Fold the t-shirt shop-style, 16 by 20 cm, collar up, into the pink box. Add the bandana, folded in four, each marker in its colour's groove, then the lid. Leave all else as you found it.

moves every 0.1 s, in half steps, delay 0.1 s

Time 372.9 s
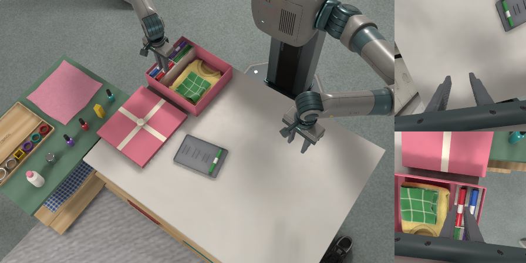C564 R438861506500600500423500564018e413791587 L562835397500600500429500571046e645778411

hold
hold
hold
R507486492e502486486
R512474484500500500503
R518464473
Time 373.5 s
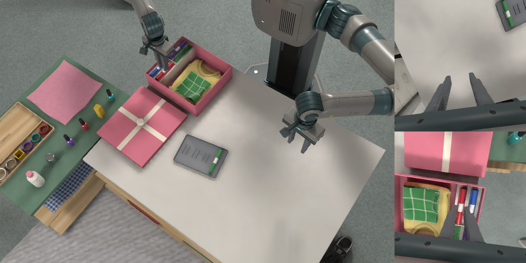C564 R439859505500600500423500564018e413789586 L562836397500600500429500571046e645778411

R523462467
R524468460
R528480453500498500500
R532490445500496500500
R536498438
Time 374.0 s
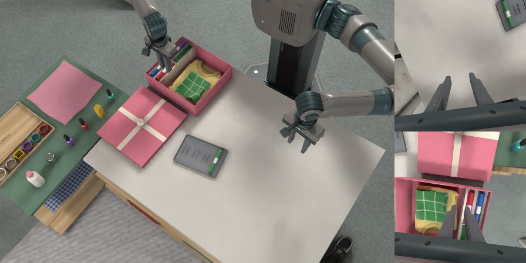C564 R443853497500600500423500563021e414785575 L562836397500600500429500571046e645778411

R539498431500494500500e510484419
R540498424e515484410
R544498416499494502500e519484405
R546500410499494502500e523492398
R550500406497492500500e528494395
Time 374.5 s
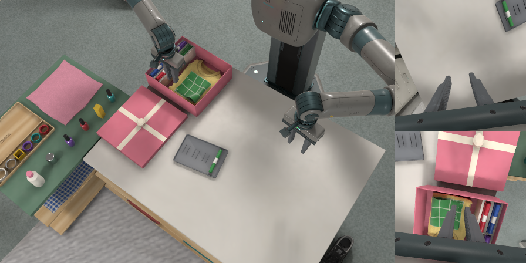C564 R451853481500600501420499561021e418782557 L562836397500600500429500571046e645778411

R551500402498492499500e534496391
R553502397498492499500e541498387
R555502394
R555502391499494502500
R555502391499494502500
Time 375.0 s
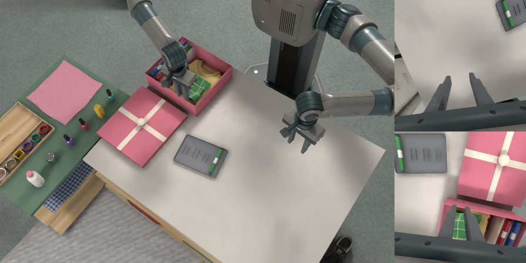C564 R462854460500600501417500556021e426781534 L562836397500600500429500571046e645778411

R554502393497492500500
R552502394497492500500
R550502397497492500500e567508405
R549504402497492500500
R545504406497494500500
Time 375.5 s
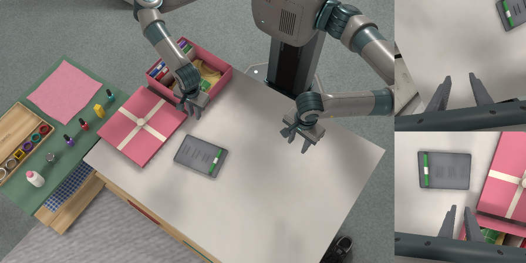C564 R474855438500600501415500552021e440782513 L562836397500600500429500571046e645778411

R542504412497494500500
R538510417499494502500
R537518421499494502500
R536534422499494502500
R536548425497494500500
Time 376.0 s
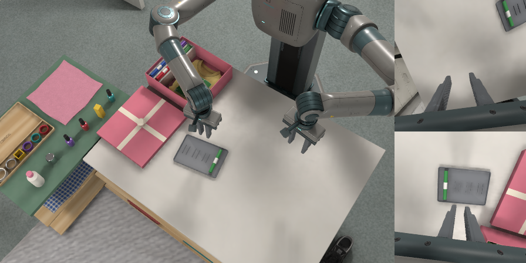C564 R483857419500600501412500548021e455787497 L562836397500600500429500571046e645778411

R532562433497494500500
R526570443
R519572460497496500500
R511568475
R505562488
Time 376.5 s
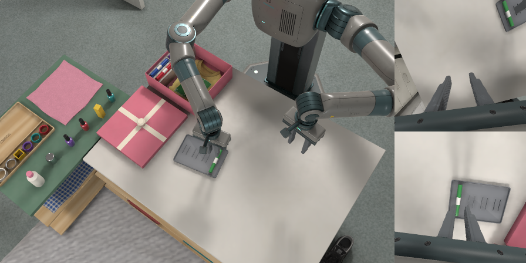C564 R489871406500600501411500545021e466797488 L562836397500600500429500571046e645778411

R503558497499498502500
R499552502
R500546503
R500530503
R500516503
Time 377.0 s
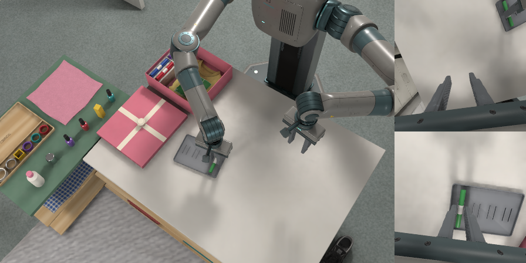C564 R489882405500600500410500544021e467804487 L562836397500600500429500571046e645778411

hold
hold
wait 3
R499496504
hold
hold
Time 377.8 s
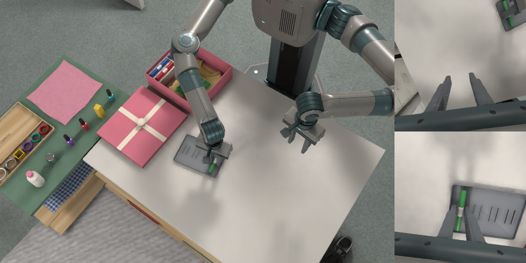C564 R489884405500600500410500544021e467804487 L562836397500600500429500571046e645778411

hold
R499498504500500500488
hold
hold
R500498503
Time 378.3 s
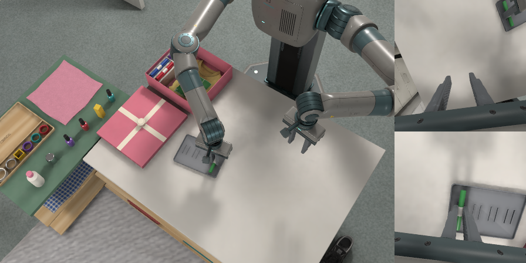C564 R489883405500600500410500544013e467804487 L562836397500600500429500571046e645778411

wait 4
R500482503
R500466503
R500448503
R500440506
R496434510500502500500
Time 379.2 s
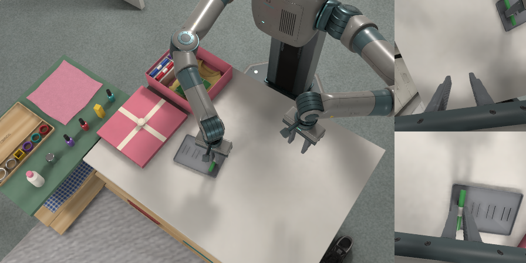C564 R489877405500600500410500544013e466800487 L562836397500600500429500571046e645778411

R493430518500504500500
R488424532500506500500e477448523
R480420547500506500500
R476420564501506498500
R471428578501506498500
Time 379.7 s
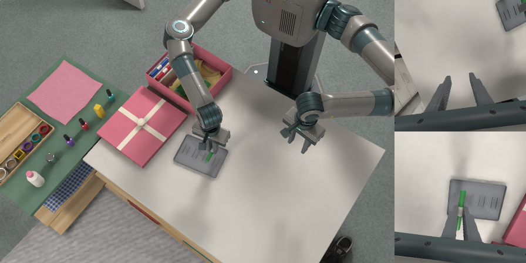C564 R486862412499600500412499547013e460789493 L562836397500600500429500571046e645778411

R470444586501506498500
R469460590501506498500
R471476594501506498500
R474486600501506498500
R477492608501506498500
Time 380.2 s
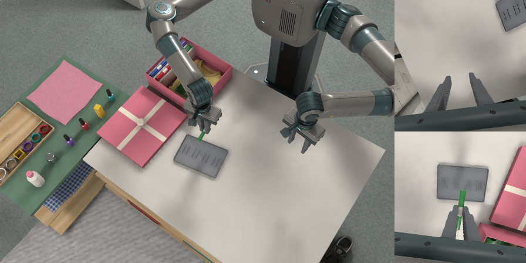C564 R480854430500600499414500551013e445782508 L562836397500600500429500571046e645778411

R478492616501506498500
R479494625503506500500
R479494630503506500500e440486593
R481496635503506500500e443484599
R482494639501506498500
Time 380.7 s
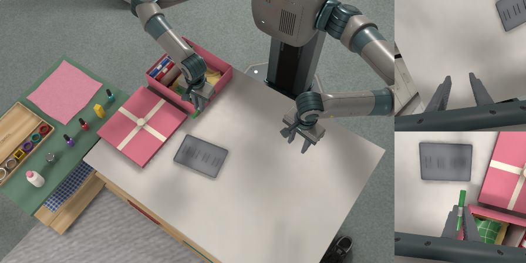C564 R475853454500600499416500554013e431779527 L562836397500600500429500571046e645778411

R483496641501506498500
R484496643501506498500
R483498641503506500500
R482498639503506500500e462502613
R481498635503506500500e468504616
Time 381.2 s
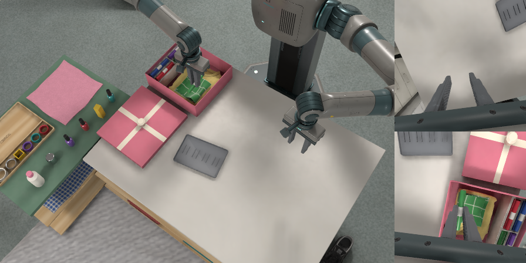C564 R471852483500600499419500558013e420778551 L562836397500600500429500571046e645778411

R480496629503506500500e474504615
R480498620503506500500
R478498613503506500500
R477500605501506498500
R478498595
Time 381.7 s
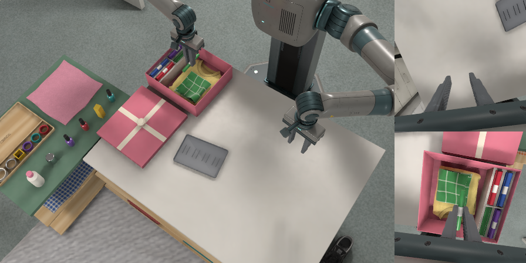C564 R467852507500600500421500561013e415780575 L562836397500600500429500571046e645778411

R476498585500504500500
R477500575502504501500
R476504564e501518575
R475510556
R478524547
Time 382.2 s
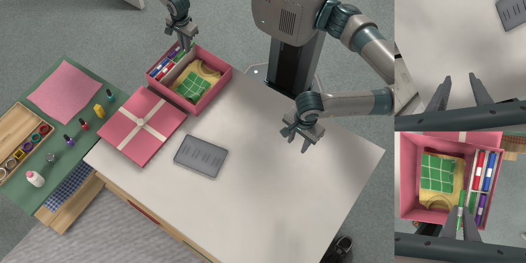C564 R461852522500600500423500563013e415785594 L562835397500600500429500571046e645778411

R480538541500502500500
R481546534
R483544528
R490530518
R496516510502500501500
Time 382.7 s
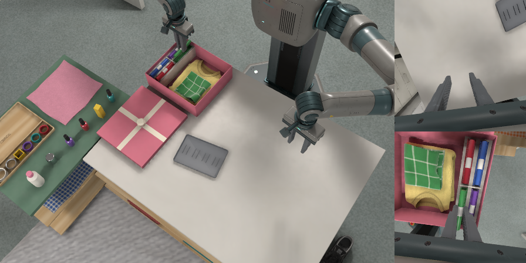C564 R457861529500600500423500564013e415792603 L562835397500600500429500571046e645778411

hold
hold
hold
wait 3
R503498500
hold
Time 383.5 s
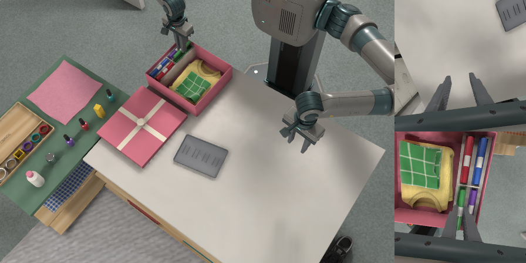C564 R457862529500600500423500564013e415792602 L562836397500600500429500571046e645778411

hold
hold
R502502501
R502504501
R502508501
R502510501
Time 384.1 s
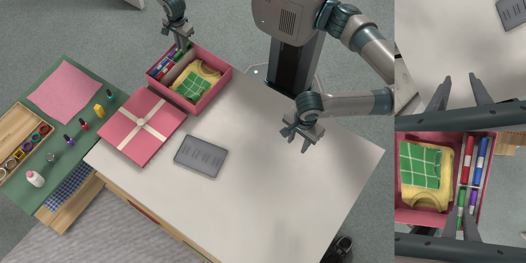C564 R457862529500600500423500564013e415793602 L562836397500600500429500571046e645778411

R502514501
R500514500
R500514500
R502512501
R502510501
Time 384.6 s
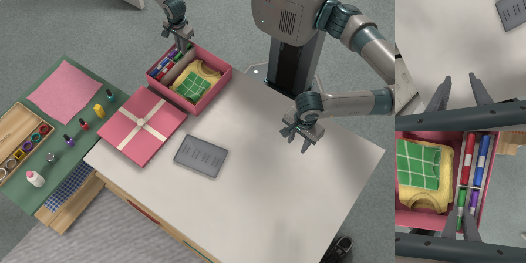C564 R457865529500600501423499564013e414794602 L562836397500600500429500571046e645778411

R502510501
hold
hold
hold
hold
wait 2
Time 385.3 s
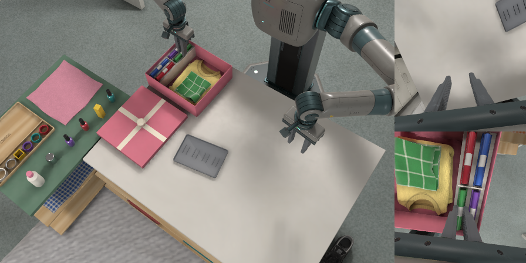C564 R457867529500600500423500564013e414795602 L562835397500600500429500571046e645778411

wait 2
R502500501
R502502501
hold
R502502501498500499510
R502502501498500499505
hold
R502502501500500500500
hold
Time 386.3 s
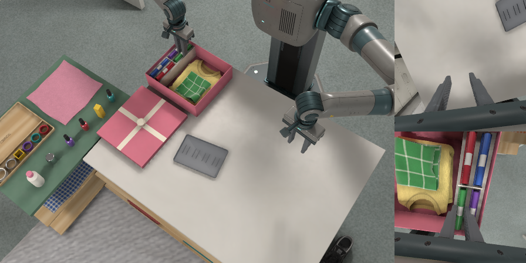C564 R457867529500600500423500564018e414795602 L562836397500600500429500571046e645778411

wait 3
R500500500
R500492500
R503480500e501486496
R503464500e503478497
R504456498
R503464500
hold
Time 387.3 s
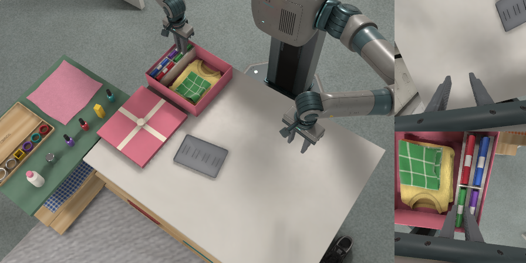C564 R458862529500600500423500564018e415792602 L562835397500600500429500571046e645778411

R502492501
hold
hold
R498484496500500500503
R495468490500500500507
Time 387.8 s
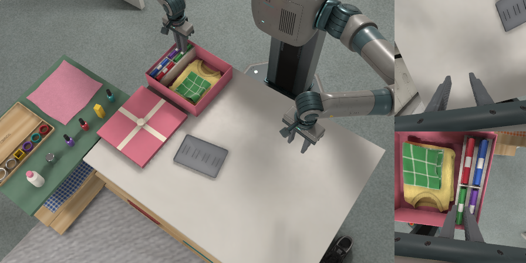C564 R458860529500600500423500564020e415791602 L562836397500600500429500571046e645778411

R492456482
R490454475500500500505
R482458466
R474466454500500500506
R466472441e498476453
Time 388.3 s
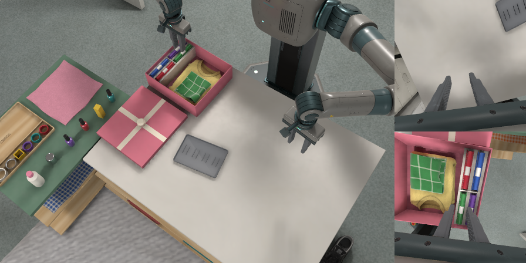C564 R454851522500600500423500564036e415787598 L562836397500600500429500571046e645778411

R461476429500500500505
R453478419
R452480413499500502505
R449486410
R450492411499500502504e501488426
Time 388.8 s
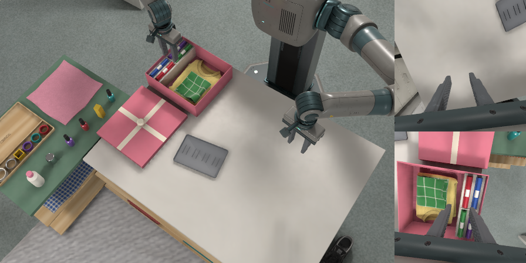C564 R445847506501600501423500564046e414784585 L562836397500600500429500571046e645778411

R453496414
R456500416499498502503
R461502420
R465504424
R468506430
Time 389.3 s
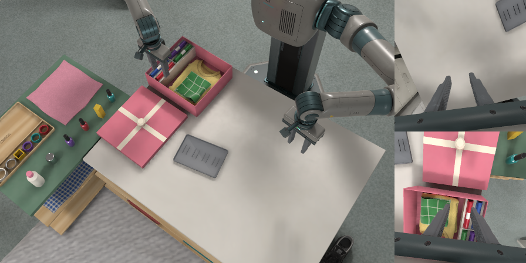C564 R436847488501600501423500563053e415783570 L562836397500600500429500571046e645778411

R472508438499498502503e507500443
R475508446
R480506456
R488504471
hold
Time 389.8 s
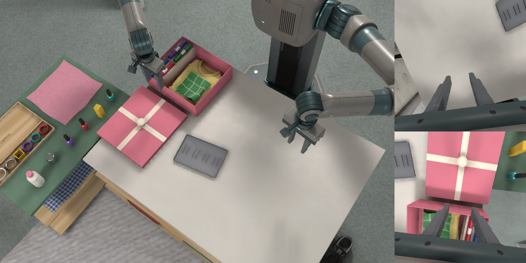C564 R431849477501600501422500563056e417783560 L562836397500600500429500571046e645778411

hold
R500498503499500502500
hold
hold
R495500493
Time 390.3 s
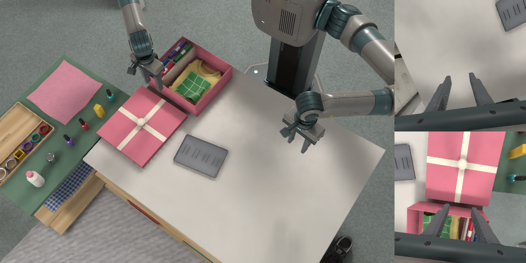C564 R431849476500600500422500563056e417783560 L562836397500600500429500571046e645778411

R488502484
R483504474
R479506469
R476510463
R473512461
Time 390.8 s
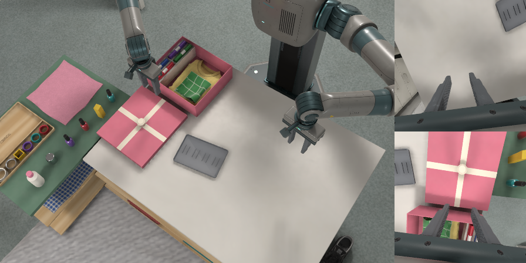C564 R428850471500600501422500563056e417784555 L562836397500600500429500571046e645778411

R470518458
R470522458
R470524458
R470528458
R472532459e512516452
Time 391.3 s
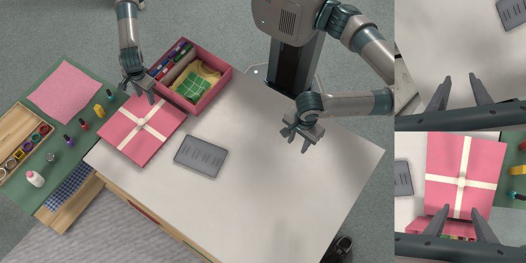C564 R421855462500600501422500563056e419787547 L562836397500600500429500571046e645778411

R472536459
R475542462
R475550465
R478552470
R481554476499500502497
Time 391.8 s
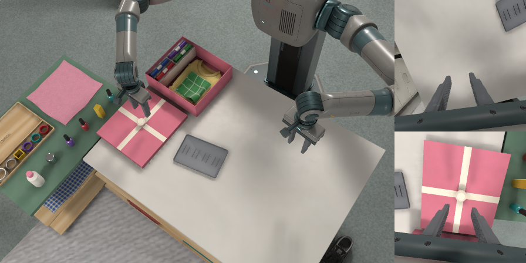C564 R416865453500600501422500563056e422792538 L562836397500600500429500571046e645778411

R486552483
R491550489
R494546495
R497542497499500502497
R498538499
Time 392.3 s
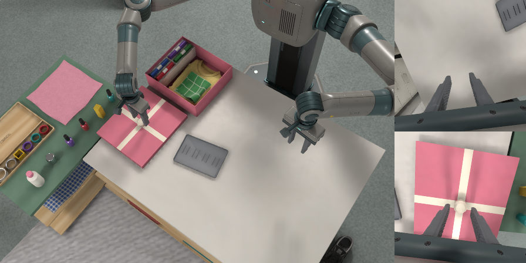C564 R414875451500600500422500563050e422798535 L562836397500600500429500571046e645778411

R498530499
R499520502
hold
R500502503
hold
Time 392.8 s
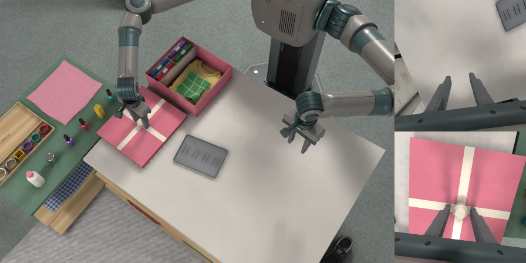C564 R413880450500600500422500563050e422800535 L562836397500600500429500571046e645778411

hold
R502498501500500500486
hold
R500498500
hold
R499498502498500499490
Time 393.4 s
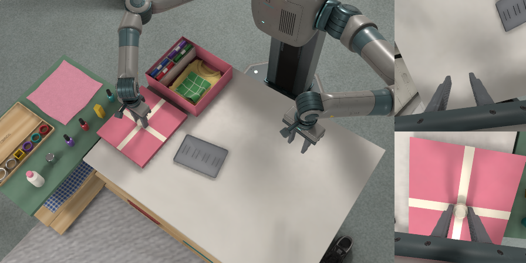C564 R413880450500600500422499563036e422801535 L562836397500600500429500571046e645778411

R500498503498500499490
R500498503500500500490
R500498503500500500490
R502498501500500500490
hold
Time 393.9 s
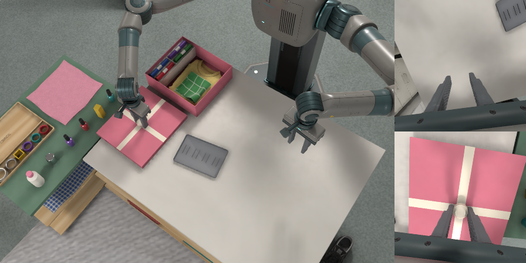C564 R413880450500600500422500563035e422801535 L562836397500600500429500571046e645778411

R502498501
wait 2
R500488503
R500478503
R500466503
R502460501
R502454501
R502452501
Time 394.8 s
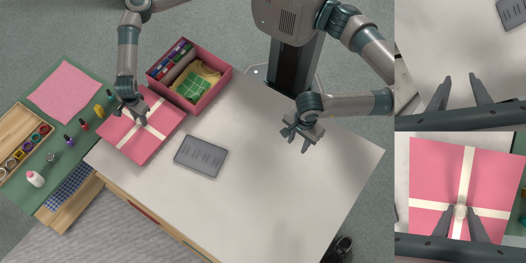C564 R413875450500600500422500563035e422798535 L562836397500600500429500571046e645778411

R500450503
R502446504
R503440505500504500500e507468495
R506432508500506500500e507462498
R509428511500508500500
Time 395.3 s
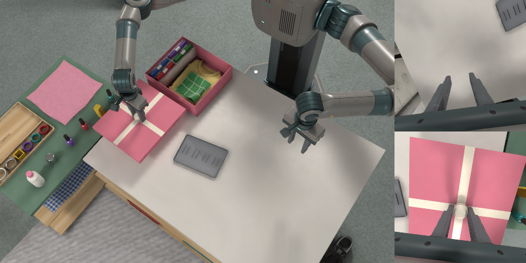C564 R414864450500600500423500563035e423791536 L562836397500600500429500571046e645778411

R514432515500510500500
R517446517500514500500
R520462520500516500500
R520474523501522498500
R523482525501524498500
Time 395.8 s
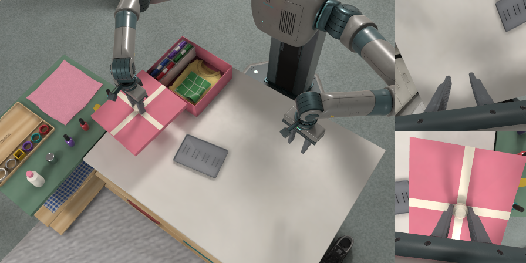C564 R417853453499600500429500570035e423786539 L562836397500600500429500571046e645778411

R525484530500528500500
R530486532500530500500
R534488535500530500500
R535488539498530499500
R537488540498530499500
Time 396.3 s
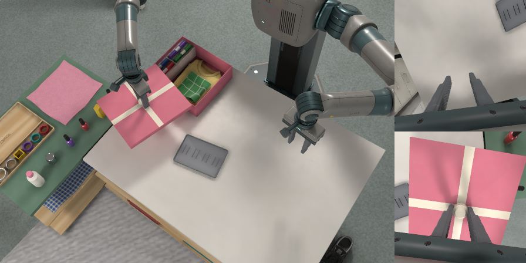C564 R422850459499600500445500583035e421783545 L562836397500600500429500571046e645778411

R540490543501532498500
R541492544501532498500e495486530
R543492545501532498500
R543492545500532500500
R543494545500532500500
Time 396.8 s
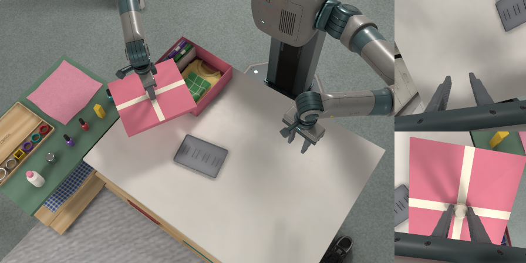C564 R430849468500600500465500594035e419780553 L562836397500600500429500571046e645778411

R540494546501534498500
R538496544501534498500
R538498541501532498500
R538498541500532500500
R538498539500532500500e497490524
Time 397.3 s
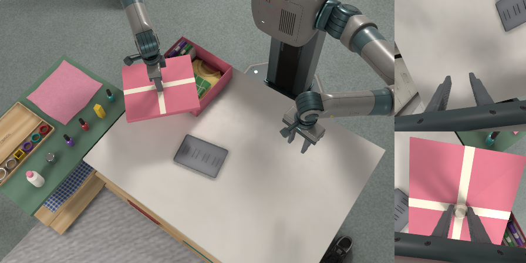C564 R438848476500600500489500599035e418779560 L562836397500600500429500571046e645778411

R535496539498532499500e500488521
R534498537500532497500
R535498536500532497500
R534500535500530500500
R531500535500530500500
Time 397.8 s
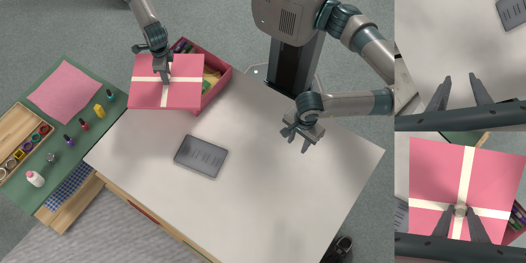C564 R445848484500600500512500599035e418777565 L562836397500600500429500571046e645778411

R531500535500530500500
R531500535501528498500
R530500532501528498500
R529502531500528500500
R529502531500526500500
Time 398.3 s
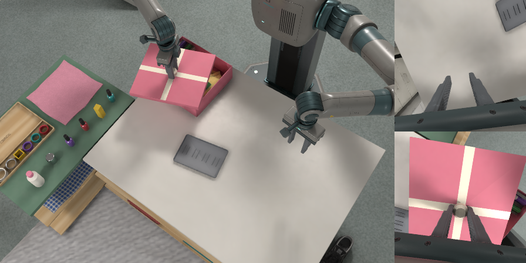C564 R451849491500600500533500594035e417776569 L562836397500600500429500571046e645778411

R529502531500526500500e502490513
R527502529500524500500
R526502528500524500500
R526502528501522498500
R526502528501520498500
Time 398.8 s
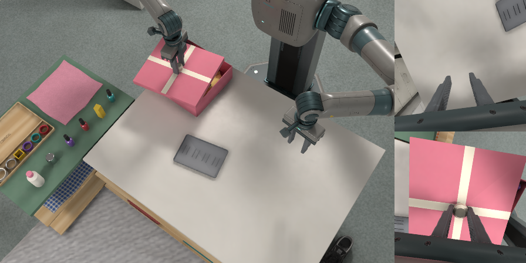C564 R457850496500600500550500587035e418774572 L562836397500600500429500571046e645778411

R524502524500520500500
R524504524500518500500
R521512521500514500500
R521518521500512500500
R518524519500508500500
